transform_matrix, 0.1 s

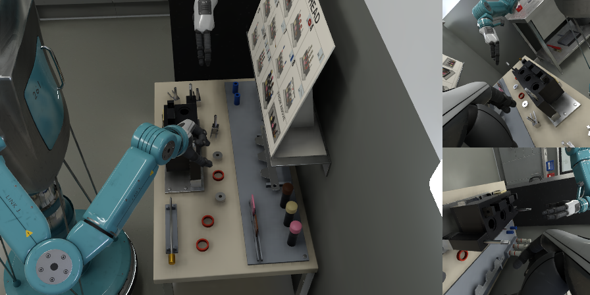R 494 -132 198, 61 0 -79, 0 100 0, 29, tips 15 16 124, 15 77 125, 6 43 74. L 509 226 217, 0 0 -100, 0 100 0, 96, tips 15 12 123, 21 -106 124, 4 -106 125. Base. Camera 447 -846 1075, 7 64 -77, 100 -9 2
right matrix: -0.793 0.003 0.610 0.494 0.004 1.000 0.001 -0.132 -0.610 0.003 -0.793 0.198; gripper: 0.029; thumb: 0.015 0.016 0.124; index: 0.015 0.077 0.125; middle: 0.006 0.043 0.074
left matrix: -1.000 0.004 0.000 0.509 0.004 1.000 0.000 0.226 0.000 0.000 -1.000 0.217; gripper: 0.096; thumb: 0.015 0.012 0.123; index: 0.021 -0.106 0.124; middle: 0.004 -0.106 0.125
base: 0.000 0.000 0.000

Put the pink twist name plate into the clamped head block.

right matrix: -0.801 0.003 0.598 0.523 0.003 1.000 0.000 -0.157 -0.598 0.002 -0.801 0.164; gripper: 0.030
left matrix: -1.000 0.004 0.000 0.509 0.004 1.000 0.001 0.226 0.000 0.001 -1.000 0.217
